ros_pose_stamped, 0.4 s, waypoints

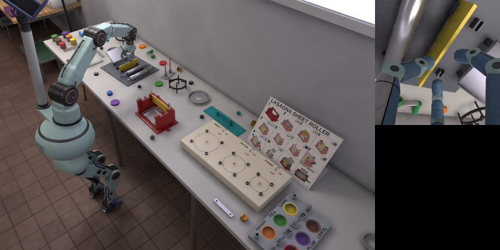R 591 252 94, 0 23 -97, -1 97 23, 39, tips 0 -14 146, 30 17 147, -30 17 147. Base. Camera -470 -1411 1250, 51 51 -69, 70 -71 0
pose: {position: {x: 0.5908, y: 0.2520, z: 0.0942}, orientation: {x: 0.004, y: -0.993, z: -0.118, w: 0.000}}
gripper: {position: 0.0386}
thumb: {thumb_x: 0.0000, thumb_y: -0.0136, thumb_z: 0.1465}
index: {index_x: 0.0295, index_y: 0.0172, index_z: 0.1465}
middle: {middle_x: -0.0296, middle_y: 0.0170, middle_z: 0.1466}
base: {forward: 0.0000, left: 0.0000, turn_left: 0.000}

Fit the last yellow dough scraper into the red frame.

pose: {position: {x: 0.5865, y: 0.2599, z: 0.0570}, orientation: {x: 0.003, y: -0.993, z: -0.119, w: 0.000}}
gripper: {position: 0.0385}
thumb: {thumb_x: 0.0000, thumb_y: -0.0138, thumb_z: 0.1462}
index: {index_x: 0.0295, index_y: 0.0173, index_z: 0.1465}
middle: {middle_x: -0.0297, middle_y: 0.0176, middle_z: 0.1468}
